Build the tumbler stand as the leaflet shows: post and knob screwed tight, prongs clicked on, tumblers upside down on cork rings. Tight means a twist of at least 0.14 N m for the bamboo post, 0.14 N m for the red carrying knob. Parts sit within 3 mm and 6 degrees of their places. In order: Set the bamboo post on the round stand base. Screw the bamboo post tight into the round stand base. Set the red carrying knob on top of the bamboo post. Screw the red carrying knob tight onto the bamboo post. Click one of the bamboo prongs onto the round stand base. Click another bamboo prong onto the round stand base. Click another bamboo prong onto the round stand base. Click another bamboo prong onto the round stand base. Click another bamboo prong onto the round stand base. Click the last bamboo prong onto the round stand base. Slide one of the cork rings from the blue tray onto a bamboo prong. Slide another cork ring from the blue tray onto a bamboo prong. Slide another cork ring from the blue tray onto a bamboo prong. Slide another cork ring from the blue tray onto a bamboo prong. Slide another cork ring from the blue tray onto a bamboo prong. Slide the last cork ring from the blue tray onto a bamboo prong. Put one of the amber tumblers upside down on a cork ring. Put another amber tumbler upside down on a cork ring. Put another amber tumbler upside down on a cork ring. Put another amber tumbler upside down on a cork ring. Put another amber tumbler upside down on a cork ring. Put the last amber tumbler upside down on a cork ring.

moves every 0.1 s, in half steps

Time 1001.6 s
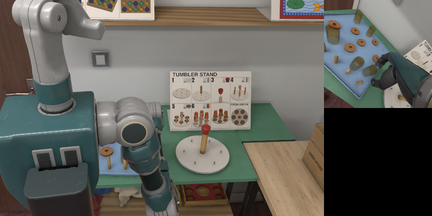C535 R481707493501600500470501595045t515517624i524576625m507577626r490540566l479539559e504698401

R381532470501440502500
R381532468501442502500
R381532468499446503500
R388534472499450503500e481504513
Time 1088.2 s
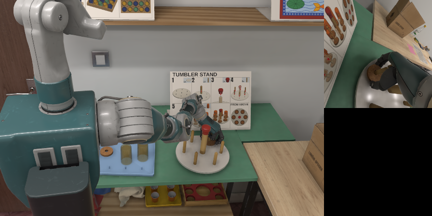C535 R564736530500600499596500472054t515510624i524578625m506580625r490543556l478542551e514667459

R495442498500492500500t500498500i500503500m500503500
R489410504500480500500t500493500i500510500m500508500r500499504l500499503
R475396513500468500500t500491500i500512500m500510500
R445414536500458500500t500494500r500498507l501498506e510502492
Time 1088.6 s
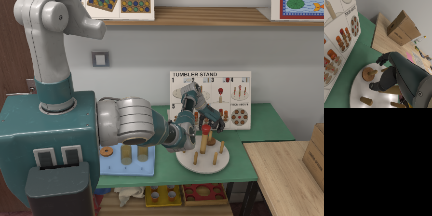C535 R561718532500600500599500489071t515503625i524589626m506589625r490542559l478541554e518672452

R416448555501454502500l501499503
R392484559499454503500r500500504l500500503
R381506548498456501500r500500502l500500502
R374518527500460500500r500500502
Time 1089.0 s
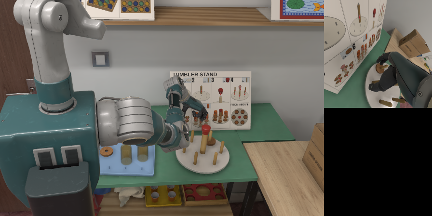C535 R538716544500600499598500521074t515502624i524591626m506591625r490541564l478540558e513673454

R372518509503464501500
R371518495501468502500r500500502l501500501
R373518488500470500500
R371520482500470500500e467526480
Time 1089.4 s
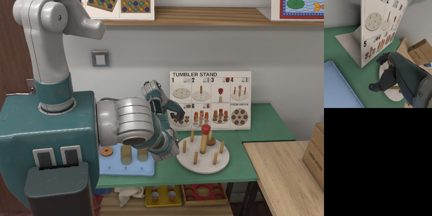C535 R512720543501600500590499543074t515502624i524591626m506591625r490541566l479540559e505680450

R371520478501468502500l500499501
R371518478501466502500
R373518477501466502500
R371518478498466501500
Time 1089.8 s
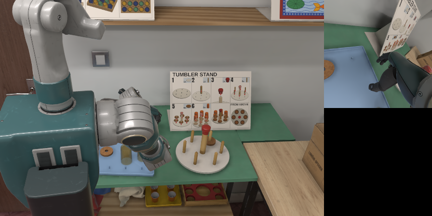C535 R486724539500600500578500563074t515502624i524591626m506591625r490541566l478539560e498686445

R371518478498466501500
R371518478501468502500e461510492
R373520477501468502500e473502501
R377520476500470500500e474496509
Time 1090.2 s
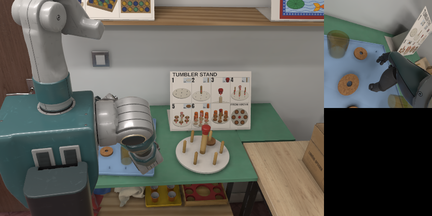C535 R459728535501600500561500579074t515502624i524591626m506591625r490541566l478539560e490688444

R385522479500474500500e463498509
R414526484501478502500e469500502
R445528488501478502500
R476520492
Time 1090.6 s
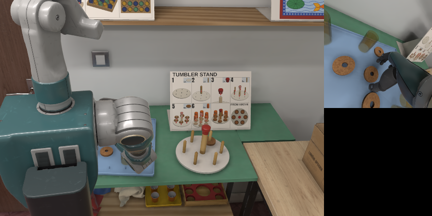C535 R443733532501600500547500588074t515502624i524591626m506591625r490541566l478539560e485688444

hold
hold
hold
hold
R499514498
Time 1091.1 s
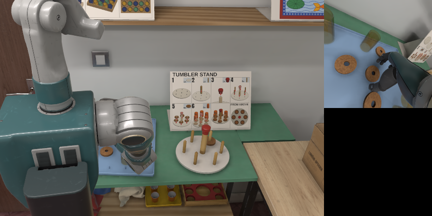C535 R443734532500600500547500588074t515502624i524591626m506591625r490541566l478539560e484688444

R501528497
R501530497
R499520498500498500500
hold
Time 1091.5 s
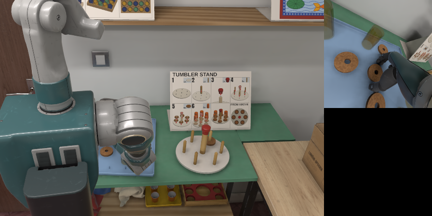C535 R443739532500600500547500589074t515502624i524591626m506591625r490541566l478539560e484688443

hold
R499500498
Rm501501500
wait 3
R499502498t500503500i500498500m500497500
Rt500505500i500496500m500495500
R499502496i500495500
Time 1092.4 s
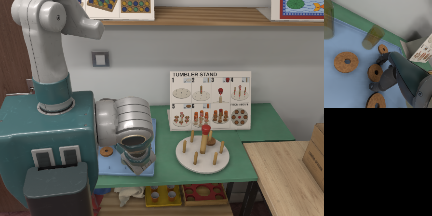C535 R443739532500600500546500589071t515504624i524591625m507589625r490541566l478539560e484688443

Rt500505500i500495500m500495500
Rt500504500i500495500m500495500
Rt500504500i500495500m500495500
Rt500504500i500495500m500495500
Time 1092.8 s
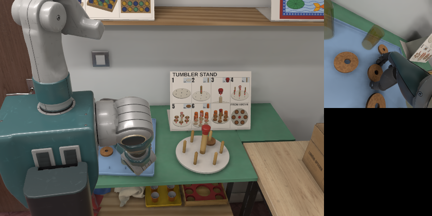C535 R443739532500600500547500589061t515509624i524587625m507583625r490541566l478539560e484688443

Rt500504500i500494500m500495500
Rt500504500m500495500
R499500496t500504500i500494500m500495500
R499494496t500499500i500495500m500501500
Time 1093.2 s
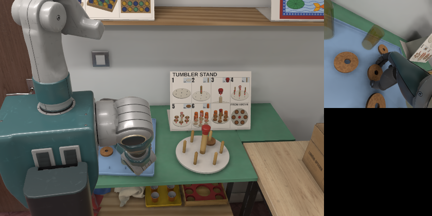C535 R443739532500600500546500589054t516512625i524583625m507579625r490541566l478539560e484688443

R499486496i500495500
R499470496i500495500
R499460498i500495500
R499462498i500499500
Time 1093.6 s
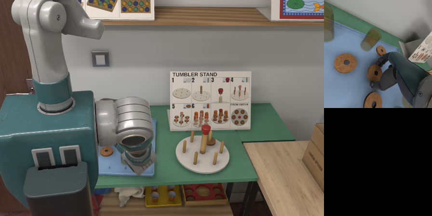C535 R443734532500600500546500589054t515510624i524577625m507580625r490541566l478539560e485688444

R497472499t500506500i499499500m500498500r500500499
R497484499t500512499i499498500m499495499r500500497l501501498
Rt501515499i499494500m499494499
R499498496i500493499r500500497l501501497
